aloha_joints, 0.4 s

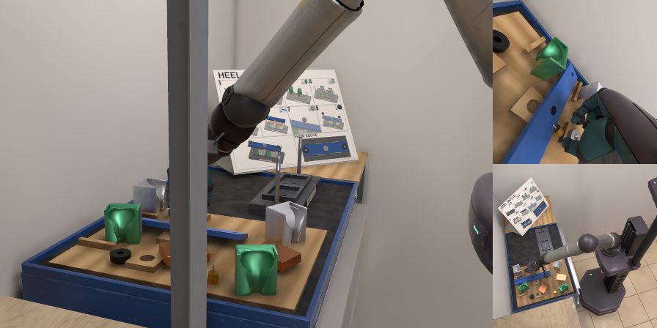R joints -29 47 -36 99 -111 -7 119, 629 -14 55, 1 -26 -96, 100 2 0, 13, tips 15 27 125, 15 66 126, 6 43 75, -9 40 66, -21 39 60. Torso joints 810. Base. Camera 253 762 357, 32 -91 -25, -94 -34 3
[-0.511, 0.823, -0.623, 1.734, -1.929, -0.128, 2.069, 0.14, 0.015, 0.027, 0.125, 0.015, 0.066, 0.126, 0.006, 0.043, 0.075, -0.009, 0.040, 0.066, -0.021, 0.039, 0.060, 0.810, 0.000, 0.000, 0.000]

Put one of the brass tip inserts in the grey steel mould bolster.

[-0.317, 0.820, -0.354, 1.730, -1.905, 0.035, 1.934, 0.14, 0.015, 0.026, 0.125, 0.015, 0.066, 0.126, 0.006, 0.044, 0.074, -0.009, 0.040, 0.066, -0.021, 0.039, 0.060, 0.810, 0.000, 0.000, 0.000]
